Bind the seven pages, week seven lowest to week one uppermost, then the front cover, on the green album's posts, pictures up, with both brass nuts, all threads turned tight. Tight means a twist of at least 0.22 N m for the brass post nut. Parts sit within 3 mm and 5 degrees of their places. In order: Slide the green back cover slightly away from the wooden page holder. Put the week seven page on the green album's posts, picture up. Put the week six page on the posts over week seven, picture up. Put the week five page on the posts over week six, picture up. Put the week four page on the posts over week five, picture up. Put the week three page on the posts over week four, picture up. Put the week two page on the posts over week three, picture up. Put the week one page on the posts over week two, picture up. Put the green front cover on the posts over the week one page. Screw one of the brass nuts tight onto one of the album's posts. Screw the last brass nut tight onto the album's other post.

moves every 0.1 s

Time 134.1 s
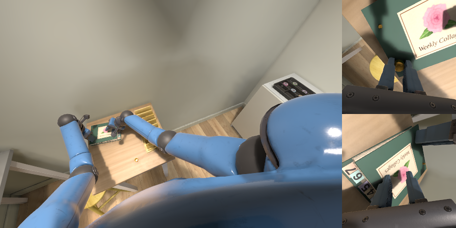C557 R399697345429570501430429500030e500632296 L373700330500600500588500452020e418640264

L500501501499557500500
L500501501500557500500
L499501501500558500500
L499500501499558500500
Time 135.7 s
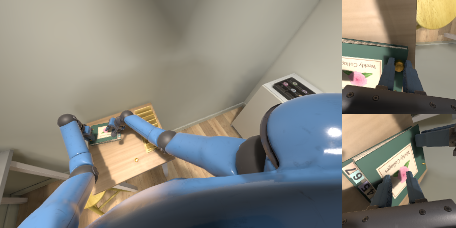C557 R400697345429570501430429500031e501632296 L373700330500600500400500491020e418640264

L499500500500520501500
L499500501500519500500
L500500501500519501500
L500500501500522501500
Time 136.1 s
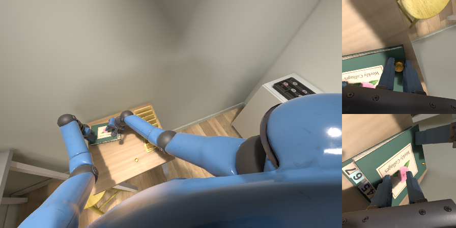C557 R399697345429570501430429500030e500632296 L373700330500600500402500518020e417640264

L499500501500535500500
L499500501500550501500
L499500501500556501500
L499500501500557501500
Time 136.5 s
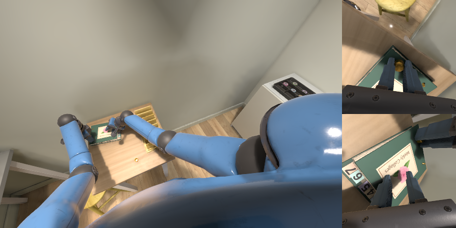C557 R399697345429570501430429500031e500632296 L373700330500600500438500578020e417640264

L499500501500558501500
L499500501500558500500
L499500501500558500500
L499500501500555500500
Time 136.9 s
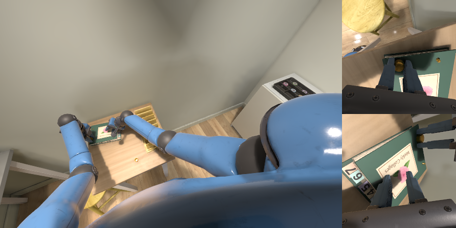C557 R399697345429570501430429500030e500632296 L373700330500600500522500598020e417640264

L499500501500539500500
L500500501500522500500
L500500501500514500500
L499500501500513500500
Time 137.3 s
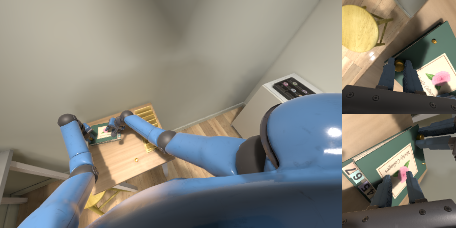C557 R400697345429570501430429500031e501632296 L373700330500600500561500579020e418640264

L499500501500513500500
L499500501500512500500
L499500501500507500500
hold
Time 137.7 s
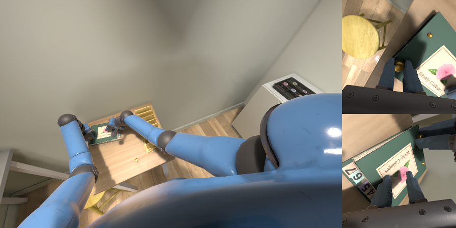C557 R399697345429570501430429500030e500632296 L373700330500600500573500569020e418640264

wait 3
L500499501
hold
hold
L500499501500498500510
L500499501500493500500
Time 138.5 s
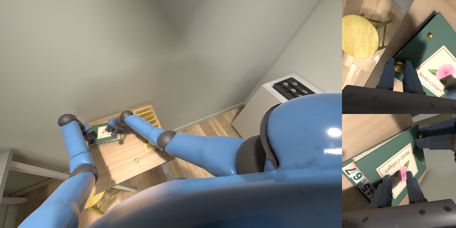C557 R400697345429570501430429500031e501632296 L373700330500600500572500569020e418640264

L500499500500480500500
L499499500500466500500
L499500500500454500500
L499501501500446500500
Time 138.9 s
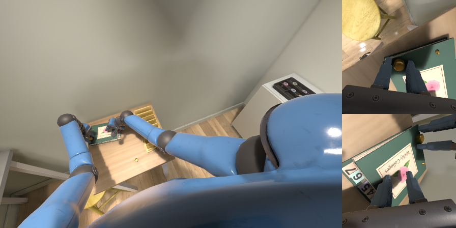C557 R399697345429570501430429500030e500632297 L373700330500600500531500595030e417640264

L500502501500443500500
L500502501500442500500
L499501501500442500500
L499500501500442500500
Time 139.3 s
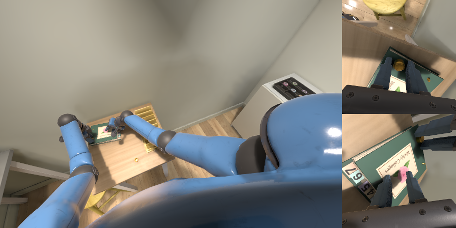C557 R399697345429570501430429500030e500632296 L373700330500600500438500578030e418640264

L499501501500442500500
L500501500500442500500
L499501500500443500500
L499501501500443500500
